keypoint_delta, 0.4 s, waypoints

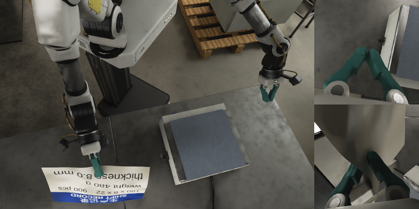R -137 626 77, 24 48 -84, -13 88 46, 2. L 447 665 348, 16 79 -59, -97 0 -26, 0. Camera 889, 4 90 42, 100 -5 0

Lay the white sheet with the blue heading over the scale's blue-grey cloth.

R577437485505508505506500502 L500500500
